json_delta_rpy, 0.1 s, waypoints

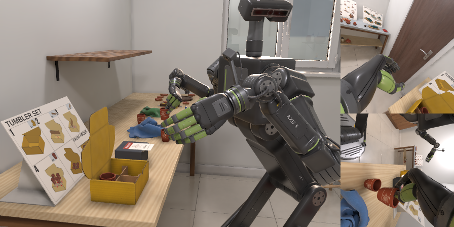R 236 -380 152, 63 9 -77, -16 99 -1, 0, tips 15 37 124, 17 51 125, 7 45 63, -10 43 56, -22 41 51. L 513 380 315, 61 -63 -48, -71 -70 1, 40, tips 15 -19 124, 21 -74 126, 4 -74 125, -12 -75 122, -27 -77 109. Base. Camera 773 1028 507, -35 -90 -24, -93 36 1

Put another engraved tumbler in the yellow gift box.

{"right": {"position": {"x": 46.0, "y": 65.0, "z": 11.8}, "rotation": {"roll": 0.5, "pitch": -0.3, "yaw": 3.4}, "thumb": {"thumb_x": 0.9, "thumb_y": 10.8, "thumb_z": -3.4}, "index": {"index_x": 1.6, "index_y": -10.3, "index_z": -3.9}, "middle": {"middle_x": 0.0, "middle_y": -0.5, "middle_z": 0.2}, "ring": {"ring_x": -0.3, "ring_y": -0.5, "ring_z": 0.1}, "little": {"little_x": 0.6, "little_y": -0.6, "little_z": 0.1}}, "left": {"position": {"x": -0.4, "y": -0.3, "z": 0.4}, "thumb": {"thumb_x": -0.5, "thumb_y": 0.1, "thumb_z": 0.6}, "index": {"index_x": 0.0, "index_y": -0.6, "index_z": 0.2}, "middle": {"middle_x": 0.0, "middle_y": -0.4, "middle_z": 0.1}, "ring": {"ring_x": 0.0, "ring_y": -0.2, "ring_z": 0.0}, "little": {"little_x": 0.0, "little_y": -0.2, "little_z": 0.0}}, "base": {"forward": -0.1, "left": 0.8, "turn_left": 0.0}}
